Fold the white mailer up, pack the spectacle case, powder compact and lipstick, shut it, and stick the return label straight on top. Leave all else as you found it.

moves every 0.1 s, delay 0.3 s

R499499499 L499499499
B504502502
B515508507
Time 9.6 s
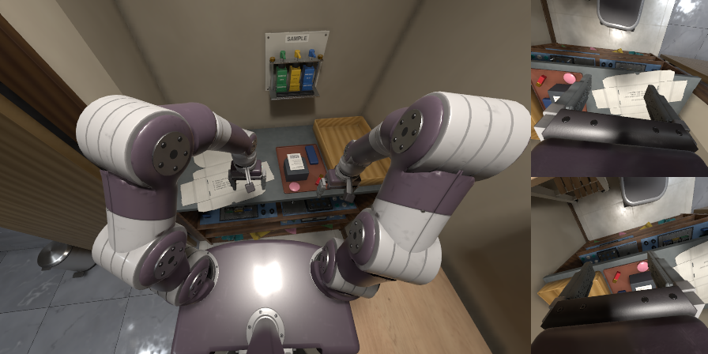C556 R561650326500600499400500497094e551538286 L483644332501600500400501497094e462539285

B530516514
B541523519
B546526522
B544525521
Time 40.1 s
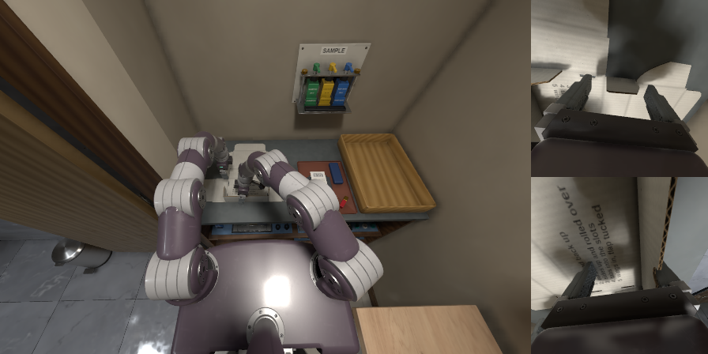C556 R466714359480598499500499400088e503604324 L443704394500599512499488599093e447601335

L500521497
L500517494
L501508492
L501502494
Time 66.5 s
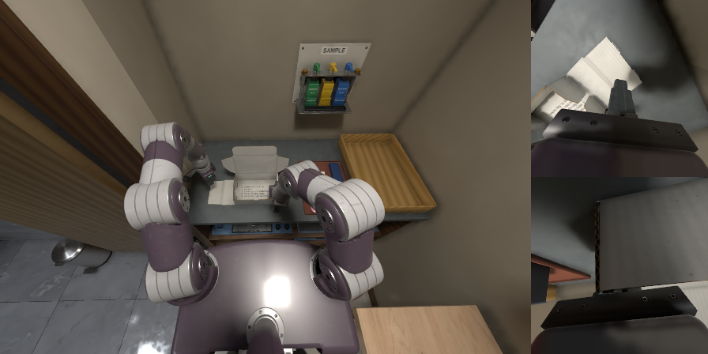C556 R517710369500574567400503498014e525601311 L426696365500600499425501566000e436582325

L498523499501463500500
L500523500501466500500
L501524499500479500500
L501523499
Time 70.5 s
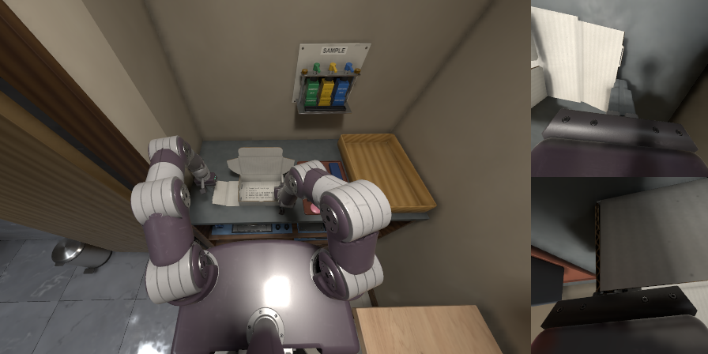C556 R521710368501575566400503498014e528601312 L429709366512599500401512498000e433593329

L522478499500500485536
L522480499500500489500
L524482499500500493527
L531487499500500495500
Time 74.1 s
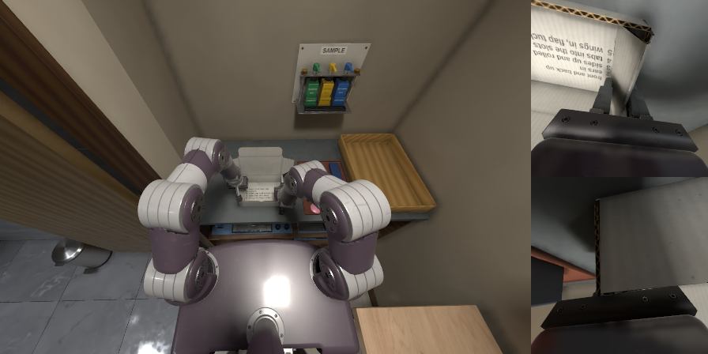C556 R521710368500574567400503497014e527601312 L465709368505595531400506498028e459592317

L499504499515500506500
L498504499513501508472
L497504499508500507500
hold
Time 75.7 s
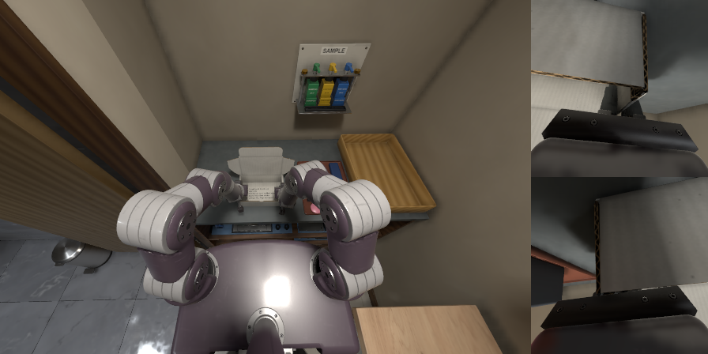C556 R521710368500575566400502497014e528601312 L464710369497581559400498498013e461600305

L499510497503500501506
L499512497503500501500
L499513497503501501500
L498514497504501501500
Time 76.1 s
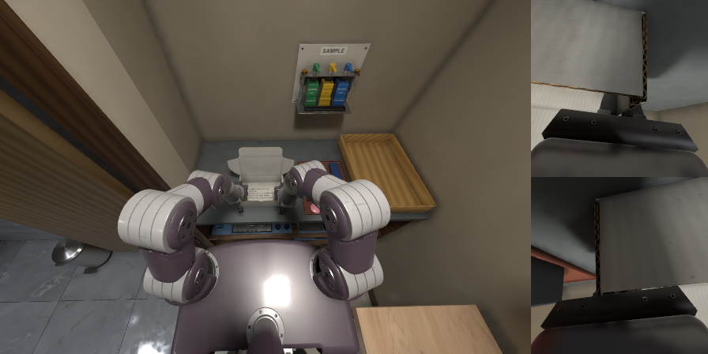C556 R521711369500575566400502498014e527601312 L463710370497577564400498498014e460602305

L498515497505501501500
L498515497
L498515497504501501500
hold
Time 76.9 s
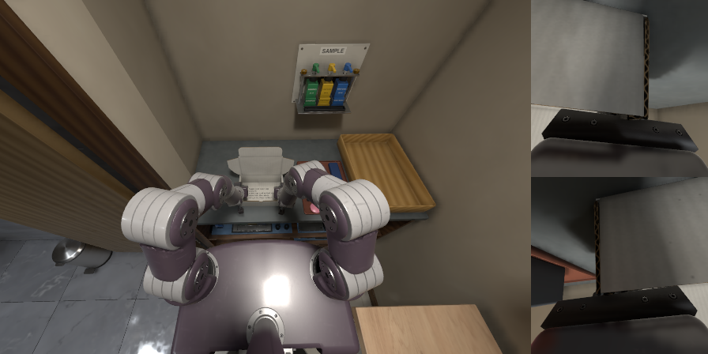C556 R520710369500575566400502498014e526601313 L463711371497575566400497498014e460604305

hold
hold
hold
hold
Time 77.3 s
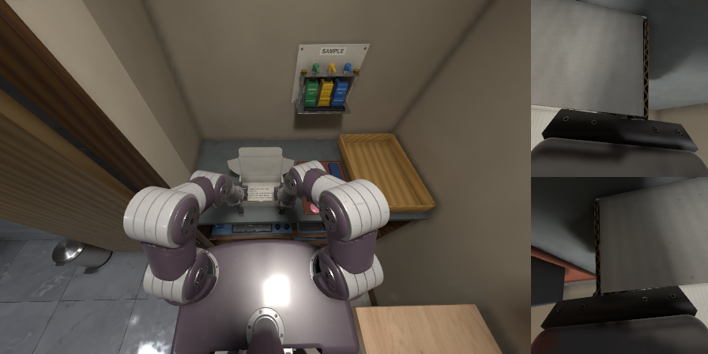C556 R520711369501575567400502498014e526601313 L463711371497576565400497498014e460604307

R500498500503500499526 L500506499505501501526
R500496500 L502496500
R499500500500500500500 L499500500500500500500
hold
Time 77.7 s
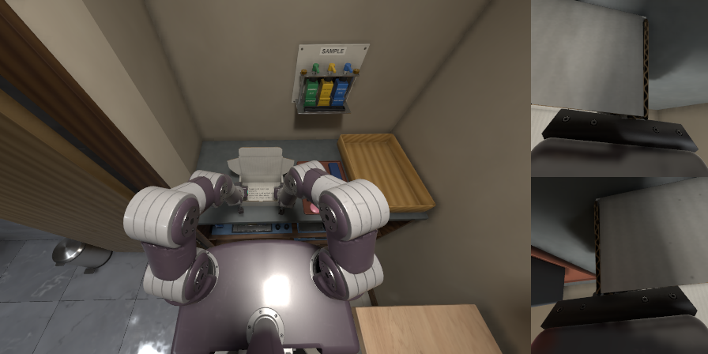C556 R521710368501574567400503498022e527601312 L463711370497577564400497498019e460603307

hold
R501500500 L501501499502500500479
R501500500
L500501499
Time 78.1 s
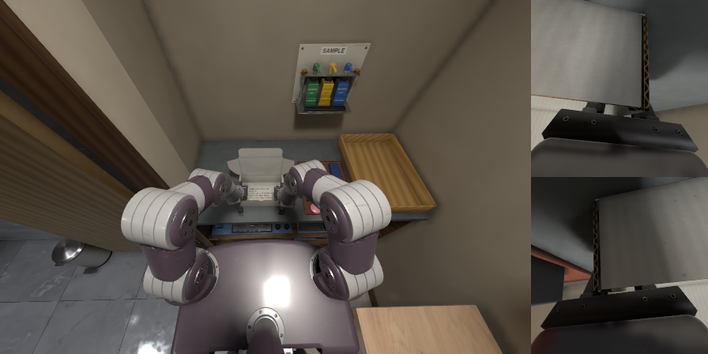C556 R521710368501575566400502498040e527600311 L463711370497578563400497498040e461602306

L500501499501500500521
R501499500 L501500499
R502497500 L502498498
R503484495499500500500 L502485493499500500500
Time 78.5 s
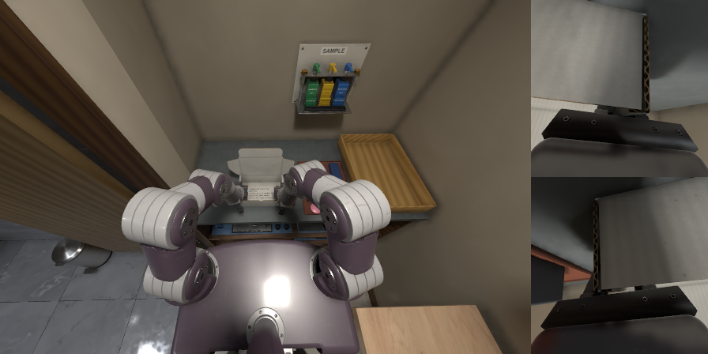C556 R521710368501575567400503498040e527601312 L463711370497577564400498498020e461602306

R502465486497500500529 L502465486498501500500
R511454479492500500500 L501458484491501498500
R526452474485499499500 L499466486479501496500
R544462479482501499500 L499472491472502495500
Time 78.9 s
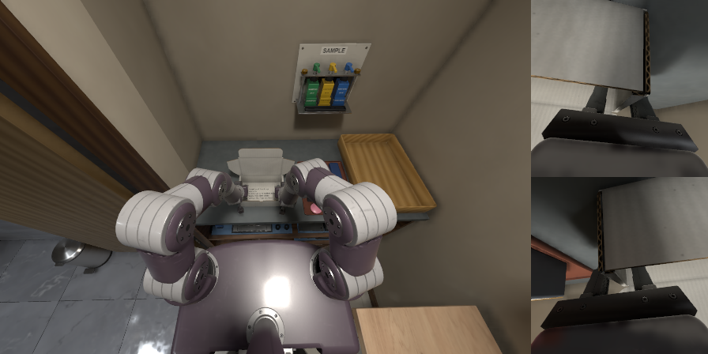C557 R521703365501576565400502498044e528593308 L464704367497578563400498499040e460595302

R560479488481504499500 L501473493469502493500
R567491502483504499500 L500473493469502493500e491466533
R567496517487503499500e522493511 L498473491468502493486e489483519
R565498527491502499500 L492474492477510497500
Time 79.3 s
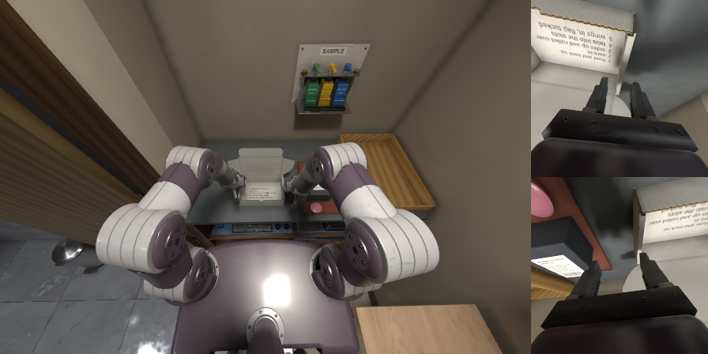C556 R538687358502589546400503499069e541573305 L464690365506594533400506501040e458575312

R567499538492501500500 L488479497492523499500
R565502542494501500500 L486484503502532500500
R564503542495500499500e541513535 L485486506505534499500
R570504544 L484486505506534499500
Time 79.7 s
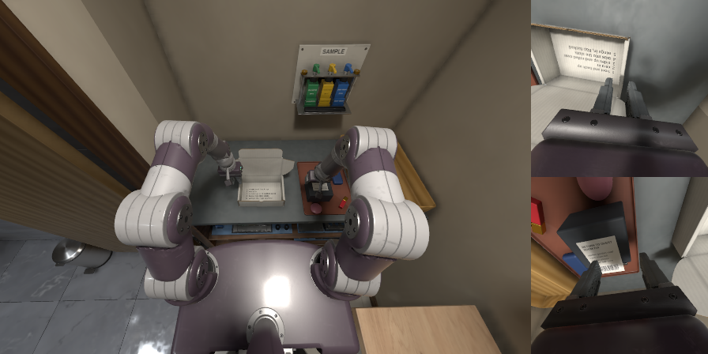C556 R564686368503595532400503501069e557570319 L462681362514599503402514515026e453570316

R577503543496501497500 L484485504506535500500
R561510533497501497500 L486485504506535500500
R538522525498500499500 L486486505506535500500
R522530516496499501500 L485486507506534499500
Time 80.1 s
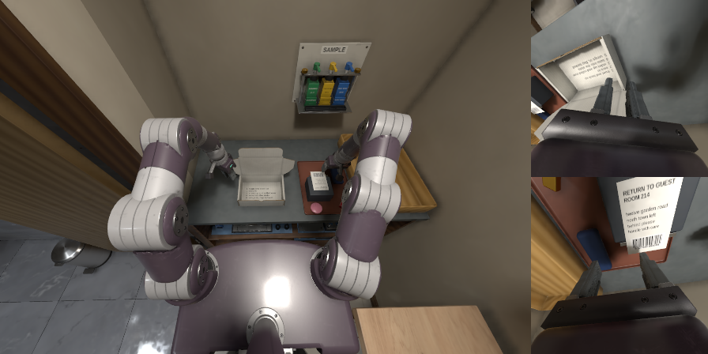C557 R589687385503596526400503501069e572578328 L456673364516599504422510562026e449567313

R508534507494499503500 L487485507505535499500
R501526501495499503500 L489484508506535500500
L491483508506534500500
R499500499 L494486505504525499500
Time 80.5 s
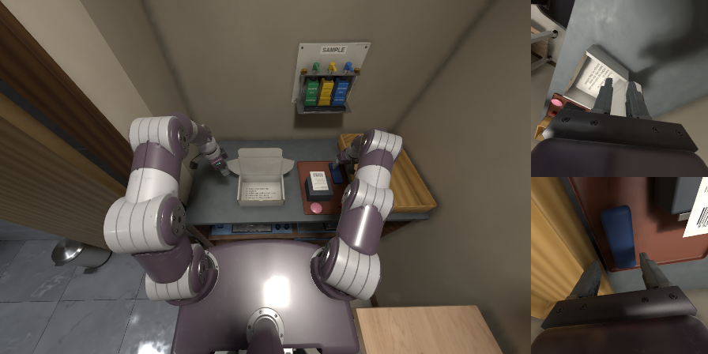C557 R600699393501598519400501499069e578598333 L450667368519598504464504593026e445566312

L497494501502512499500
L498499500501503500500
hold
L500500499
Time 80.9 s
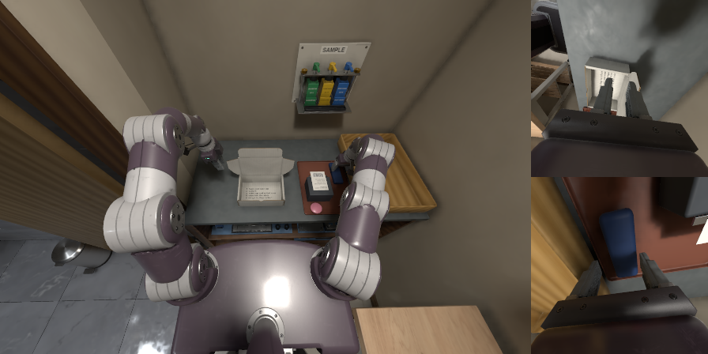C557 R600702393500598518400500499069e578602333 L448662370521598503499497600026e444565312

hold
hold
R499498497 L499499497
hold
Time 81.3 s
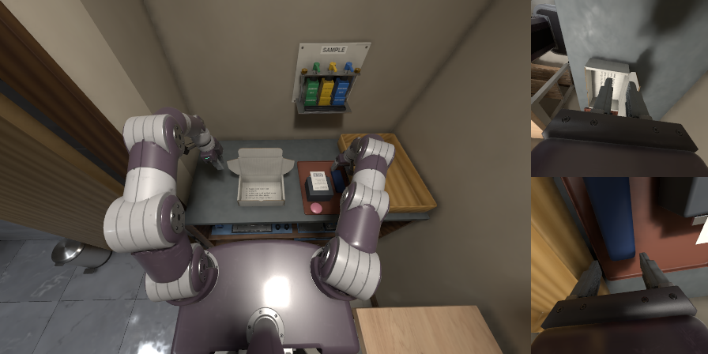C557 R600702393500598518400500499069e578602333 L448662370520598503499497600026e444565312

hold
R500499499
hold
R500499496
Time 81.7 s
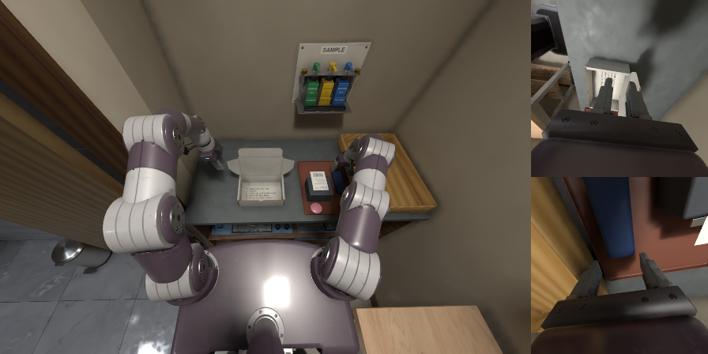C557 R600702393500598518400500499069e578601333 L447662370520598503499497600026e444565312

R499499481
R498500466500499500500
R497500461
R497502465499499499500
R498514479
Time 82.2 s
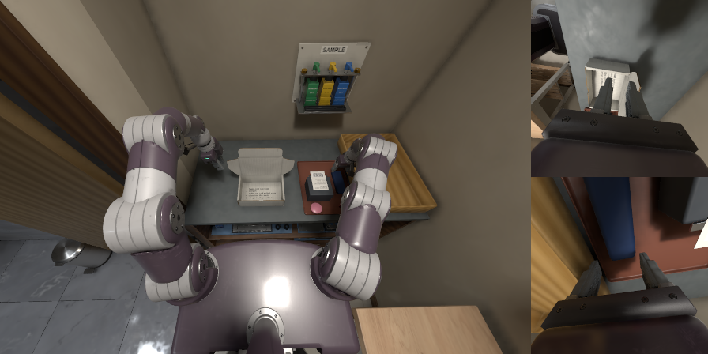C557 R600702388500598518400500499069e580596331 L447662370520598503499497600026e444565312

R499525492
R500524499
R500516500
R499507499
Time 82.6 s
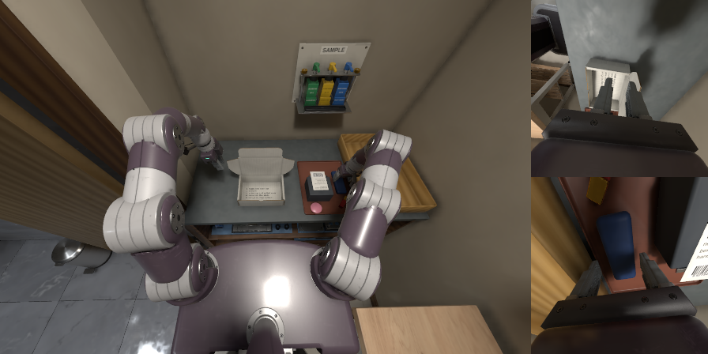C556 R600706377500598517400501498069e581595331 L448662370520598503499497600026e444565313

L499499497
hold
R499498499500500500494
hold
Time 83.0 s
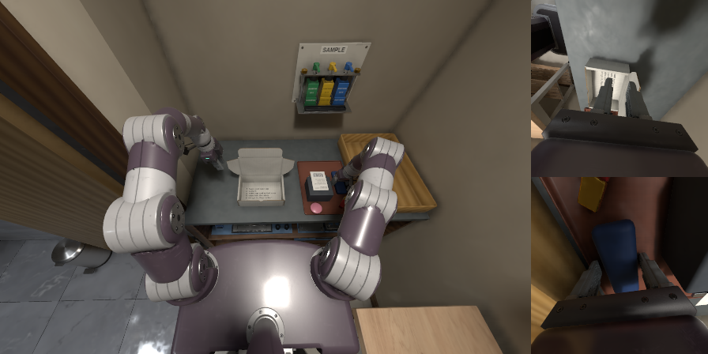C557 R600713377500599517400501498069e581599331 L447662370520598503499497600026e443565312

R500499499500500500494
hold
R499499499500500500494
R499499499
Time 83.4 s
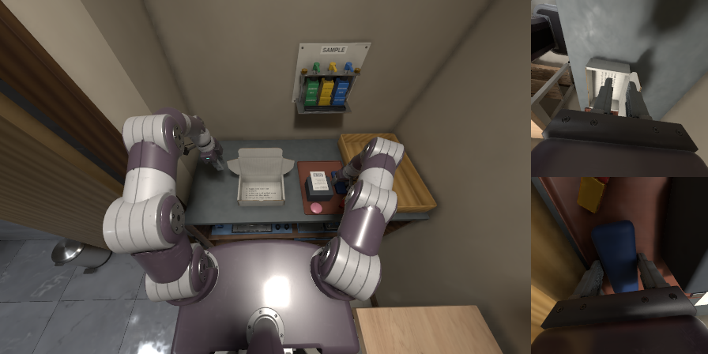C557 R600712377500599517400501498057e582599331 L447662370520598503499497600026e444565312

R499499499500500500494
hold
hold
R500483499
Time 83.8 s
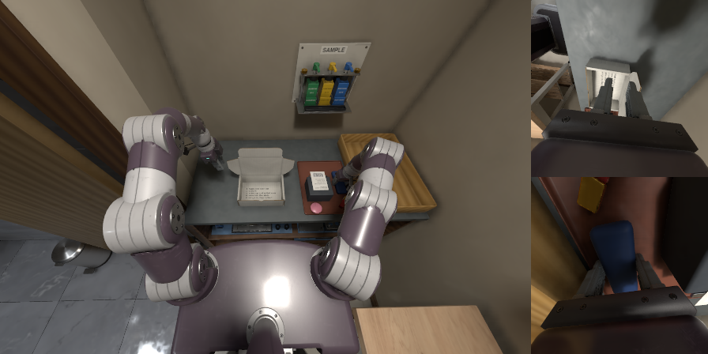C557 R600712377500599517400500498054e582599331 L447662370520598503499497600026e444565312

R499466499
R498450499
R493443496500499500500
R477449488500493500500
R459462480500486500500
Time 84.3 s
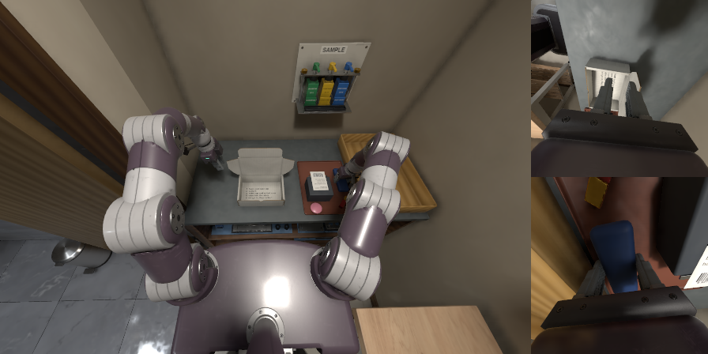C557 R599700377500598517400501498054e580588328 L447662370520598503499497600026e443565312

R446479474499478501500
R440492471499472501500
R438498470499469500500
R438499470499468500500
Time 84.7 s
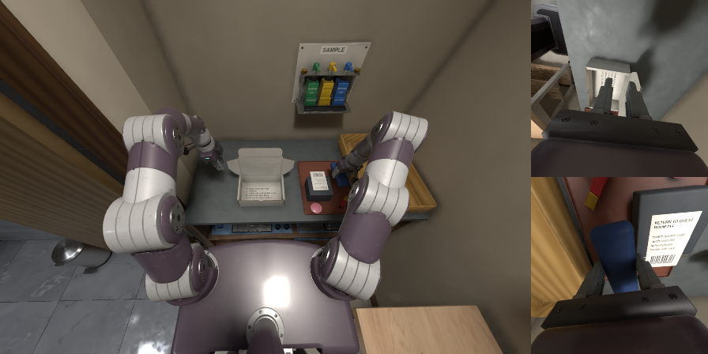C556 R585684370497598517402501479054e572570323 L447662370520598503499497600026e444565312

R437500471499468501500
R436501474500468501500
R434502483500468501500
R432503492500469501500
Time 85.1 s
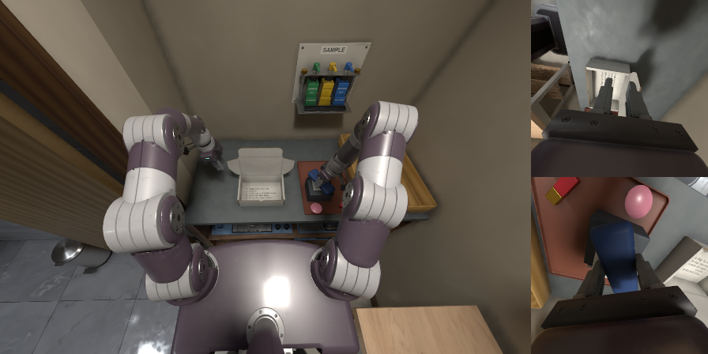C557 R559684357490599513422501437054e559564322 L448662370520598503499497600026e444565312

R431504500499469501500
R431505504500468501500
R433506504500469501500
R435506502500471501500
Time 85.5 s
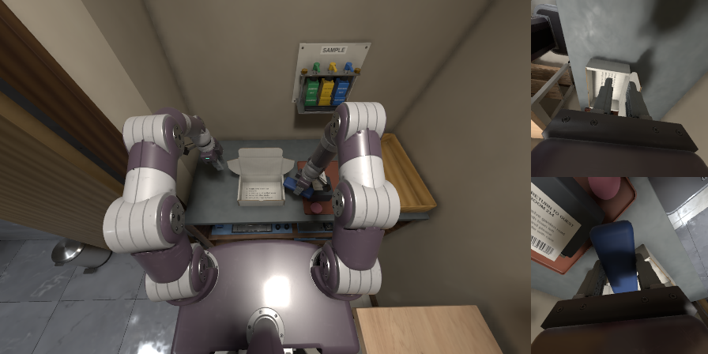C556 R531686353485599507458500409054e541565323 L448662370520598503499497600026e444565312

R441506500500479501500
R448506499500488501500
R456505499501495501500
R465503499501498501500
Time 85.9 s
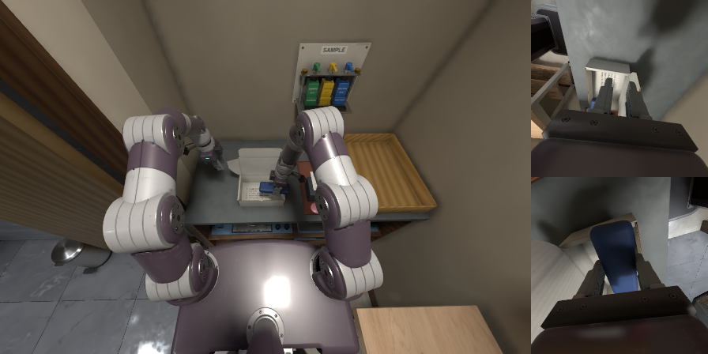C557 R504689354484599500497499400054e524571324 L448663370520598503499497600026e444565312

R480501499
R493500499
R500499500500500501500
R501499499
